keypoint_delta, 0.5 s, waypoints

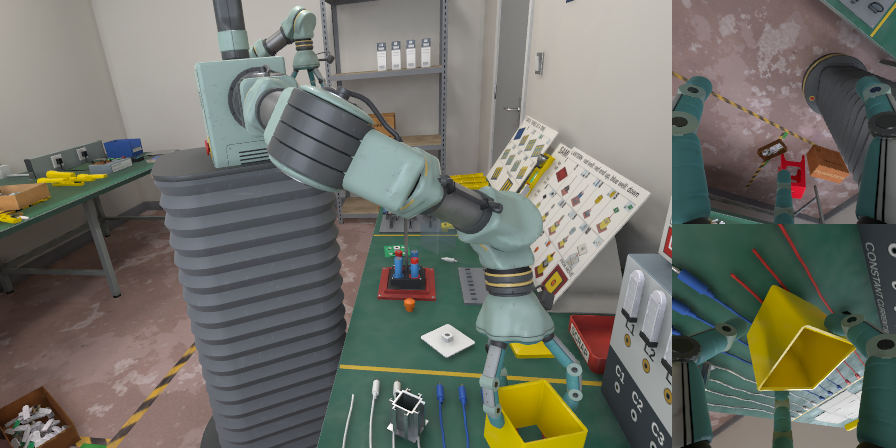R 216 442 425, 5 95 -32, 15 -33 -93, 89, tips 0 -49 147, 48 24 147, -49 25 147. L -101 99 1492, 0 100 0, 76 0 -66, 142, tips 0 82 147, 71 -41 147, -71 -41 147. Base. Camera 532, -3 37 93, 100 8 0

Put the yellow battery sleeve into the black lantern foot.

R490356590505496487486506512t500500500i491498500m509498500 L499500500500500500500500501 B500500500
